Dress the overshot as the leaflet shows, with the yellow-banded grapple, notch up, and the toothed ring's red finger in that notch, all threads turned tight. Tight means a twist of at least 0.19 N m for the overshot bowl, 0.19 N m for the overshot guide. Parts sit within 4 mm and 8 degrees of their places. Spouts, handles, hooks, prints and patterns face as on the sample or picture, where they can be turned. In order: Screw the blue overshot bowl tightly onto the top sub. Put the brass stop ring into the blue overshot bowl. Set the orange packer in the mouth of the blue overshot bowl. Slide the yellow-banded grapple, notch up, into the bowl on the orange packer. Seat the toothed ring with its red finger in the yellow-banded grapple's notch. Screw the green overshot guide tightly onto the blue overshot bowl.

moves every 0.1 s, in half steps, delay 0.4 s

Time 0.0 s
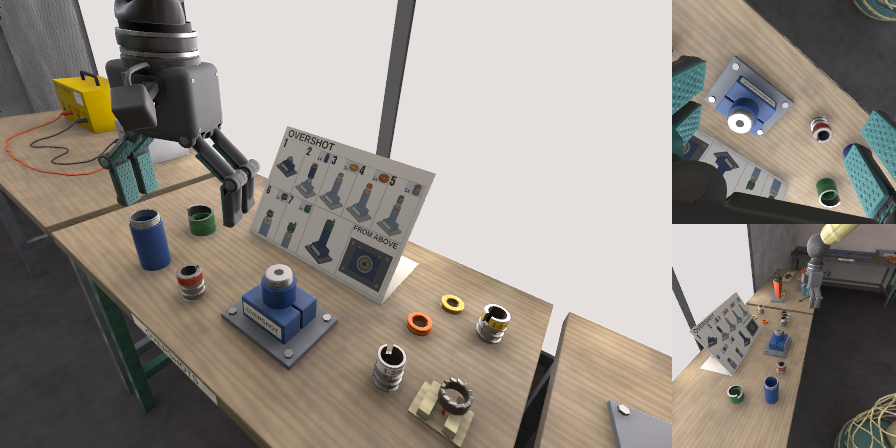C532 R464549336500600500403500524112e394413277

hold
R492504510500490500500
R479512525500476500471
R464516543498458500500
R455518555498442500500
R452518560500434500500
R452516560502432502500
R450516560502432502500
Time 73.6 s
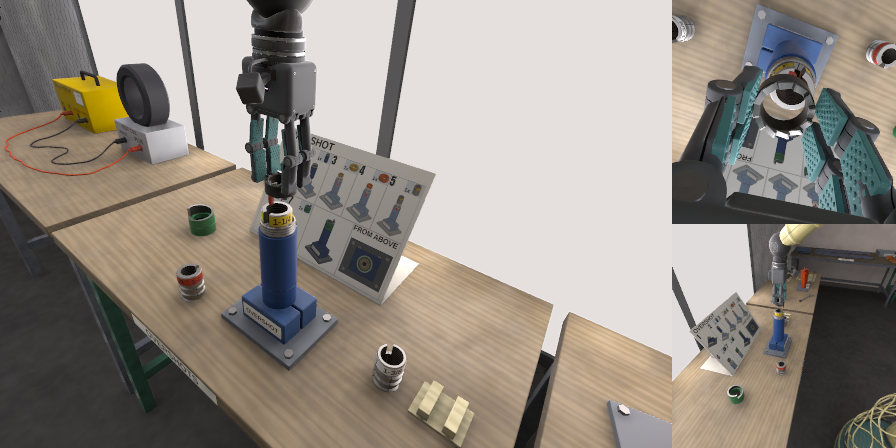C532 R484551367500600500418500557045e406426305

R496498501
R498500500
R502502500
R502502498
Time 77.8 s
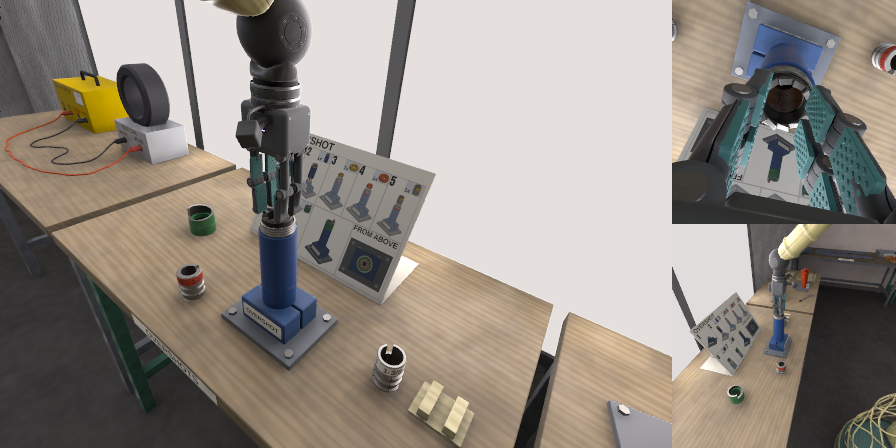C532 R484564368500600499418500557026e411430310

R500518500
R500520498
hold
hold
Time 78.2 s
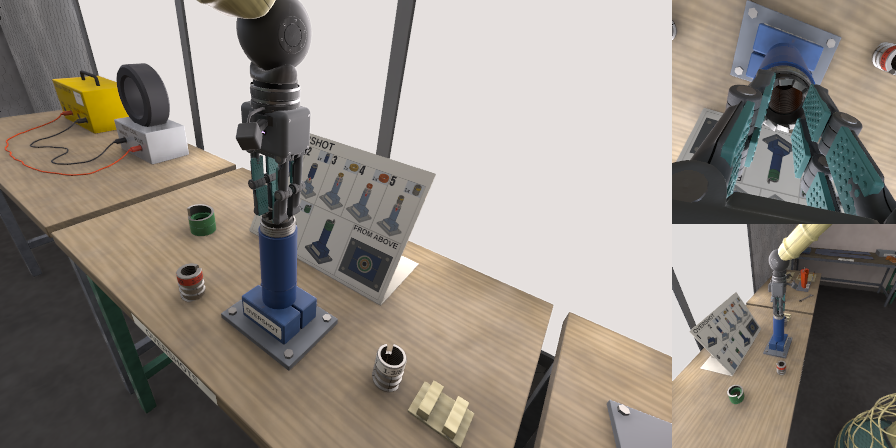C532 R484564368500600500418500557026e411430311

R498492500
R493474506500498500540
R477466527500482500540
R456474551500466500540
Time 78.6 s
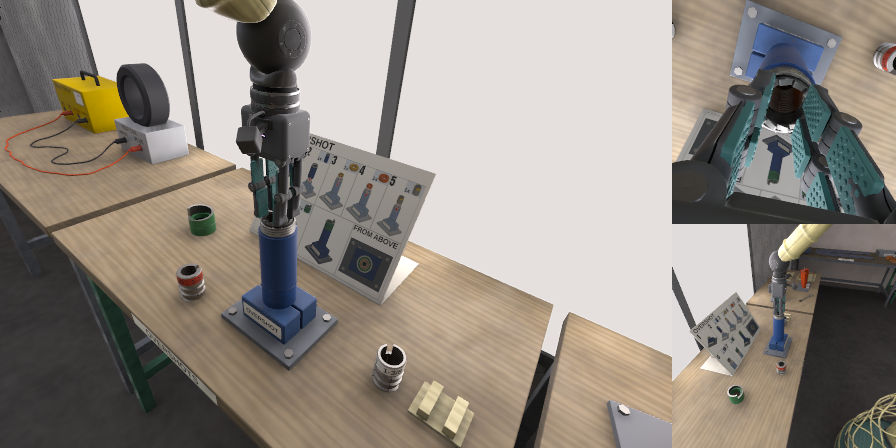C532 R484565368500600500418500557026e412430311

R440496572500454500530
R434514584500446500500
R433522586500444500500e498518529
R430524583502444500500e500520531
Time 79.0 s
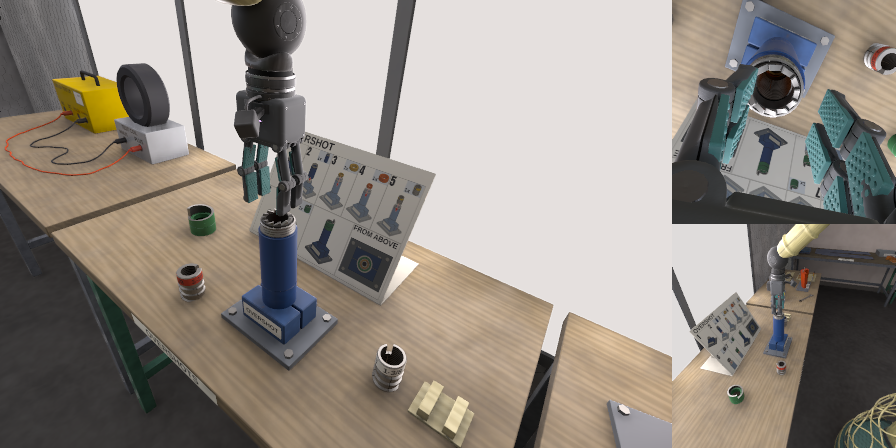C532 R481560372500600500413500549065e410429310

R429528581502444502500e505524534
R432532582500444502500e510528537
R434538582500444502500
R434540582502446502500
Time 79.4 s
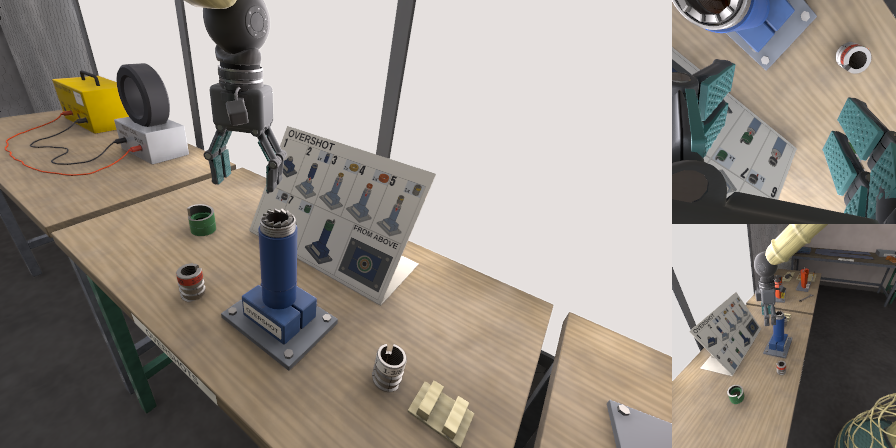C532 R467563389501600499401501512082e408431314

R435540579502446502500
R435542578502444500500
R435548578502444500500
R437552577500444502500
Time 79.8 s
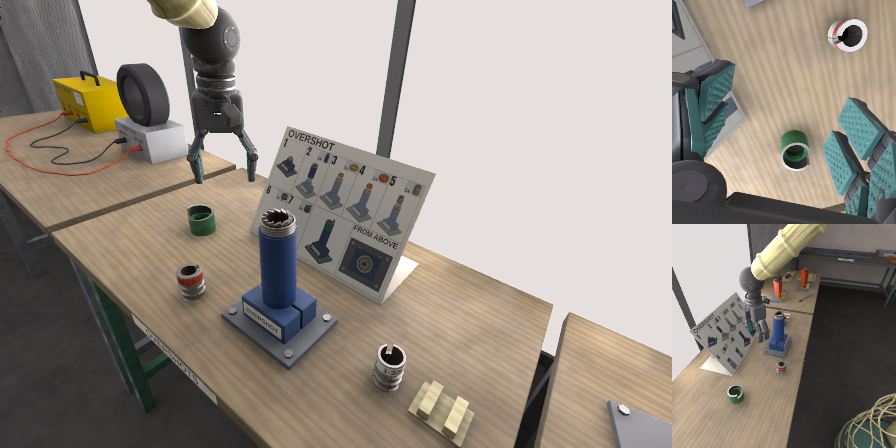C532 R450572409500600499406500465082e410439325

R440556574500444502500
R443562570502444502500
R446570563502446502500
R455574555502450500500
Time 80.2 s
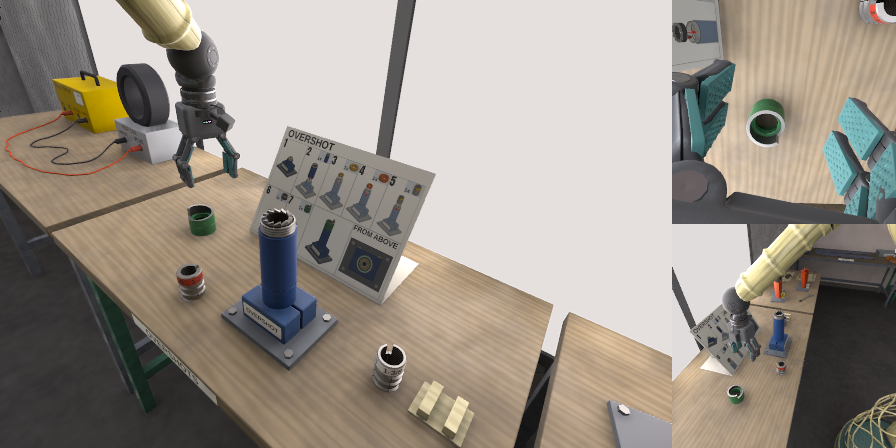C532 R438581424501600499425500434082e411447333

R471566537502466500500
R485550517502484502500
R495526505502494502500
R500508500
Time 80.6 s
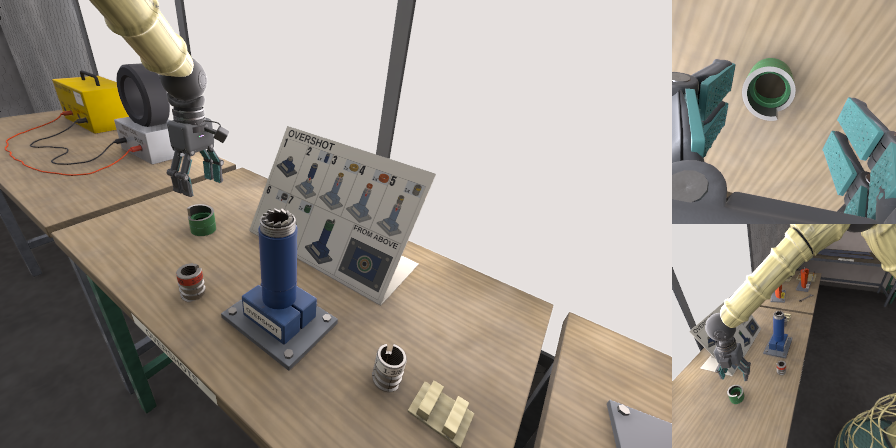C532 R426595439500600499458499409082e413460345

hold
hold
hold
hold
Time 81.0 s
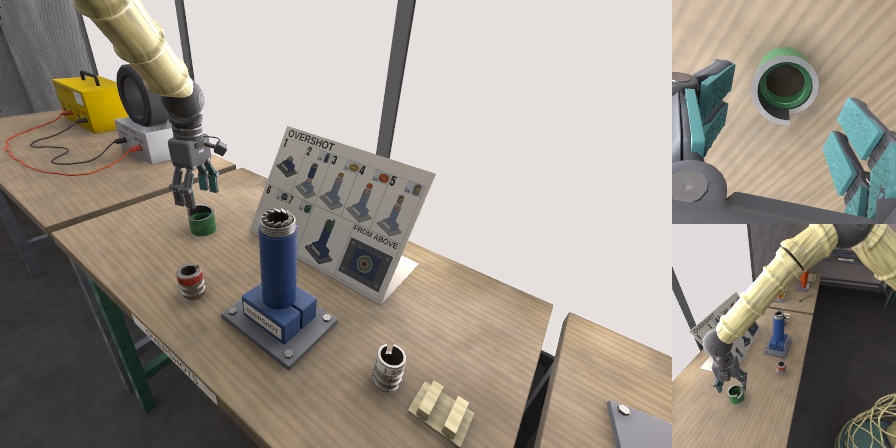C532 R423603443500600500470500405082e414469351

hold
R502498498
hold
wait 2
R500514500
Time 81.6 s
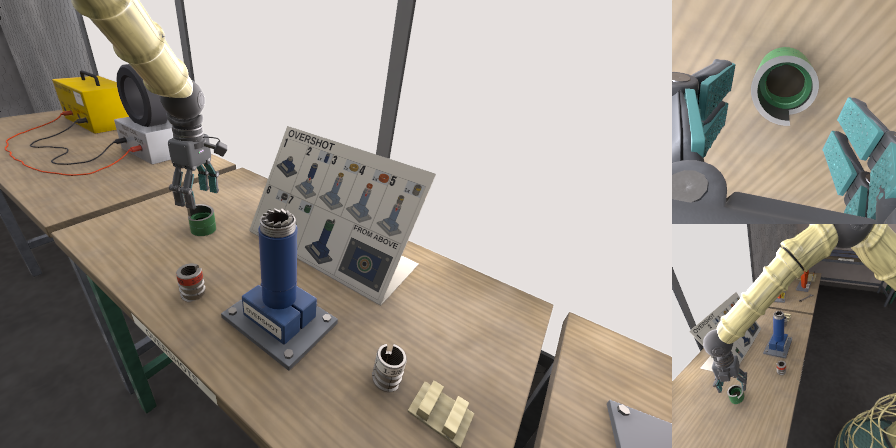C532 R423604443500600500470500405082e414469351

R502532498
R503548497
R502554500
R500550500e494530520
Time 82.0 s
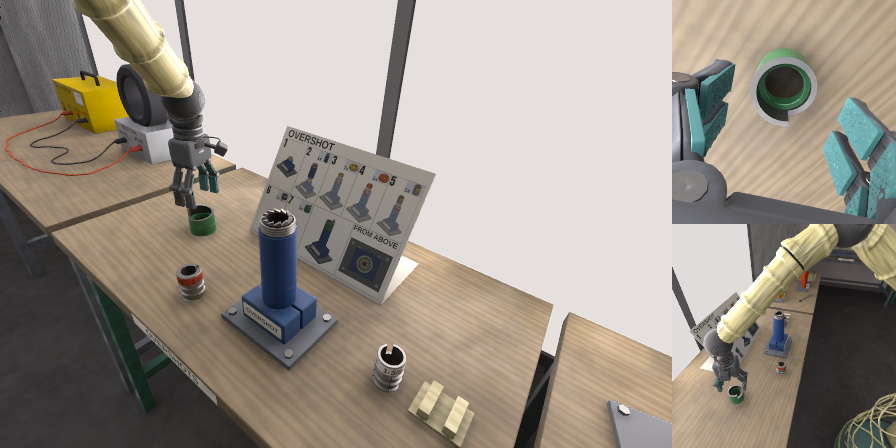C532 R423604442500600500470500405082e415469351

R498540500e491522516
R498528498e496516511
R500518498e501512506
R500508500e500506502
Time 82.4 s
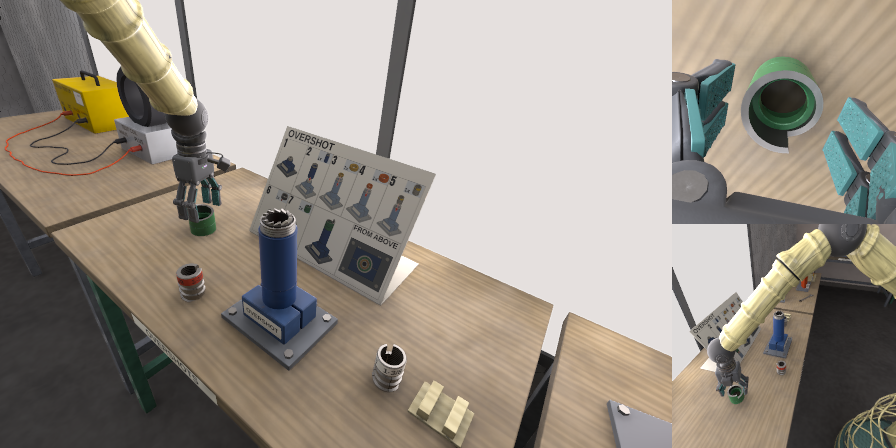C532 R424614442500600500470500405082e415474354

Re500502502
R498498500500500500468
hold
R500500498
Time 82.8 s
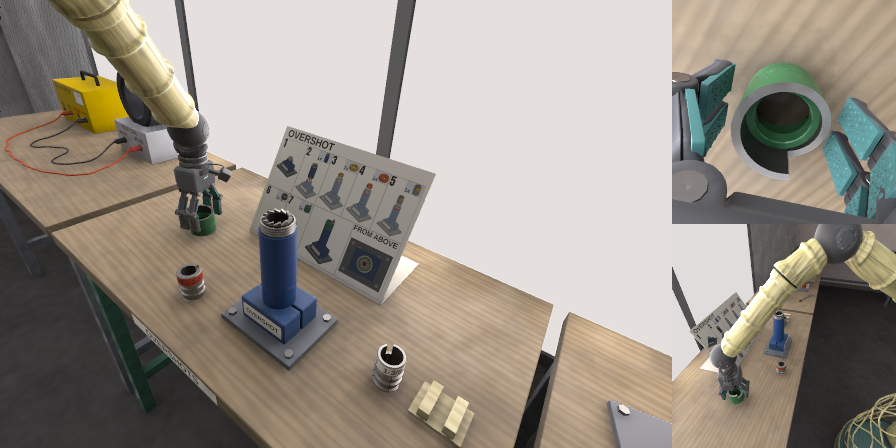C532 R424620442500600500470500405082e414478356

hold
hold
hold
R500480500
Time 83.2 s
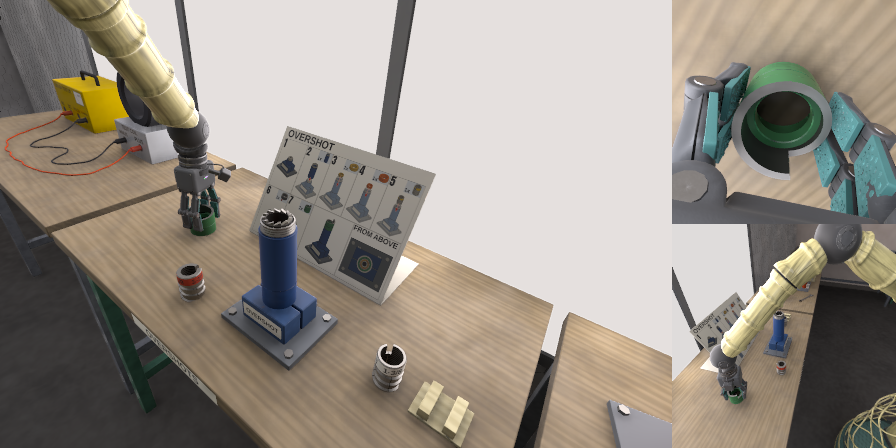C532 R424620442500600500470500405062e414479356

R502458498500496500500
R510428488500488500500
R517408476500480500500
R529400465500476500500
R537408453500476500500
